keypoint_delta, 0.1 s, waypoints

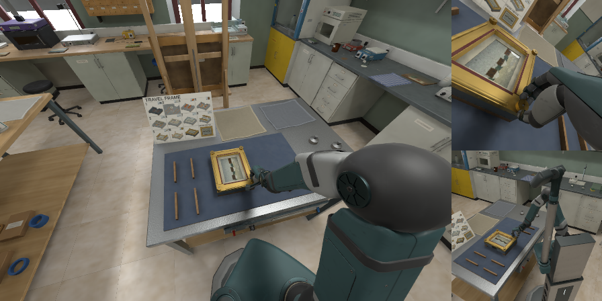R 139 684 358, -7 100 0, -2 0 100, 17, tips 10 31 123, 23 63 123, 6 62 125. Base. Head 36 51. Camera 777, 0 78 63, 100 0 0

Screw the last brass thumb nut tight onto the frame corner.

R511501500478498520484498489t509523492i499497499m500485494 B500500500 E501500
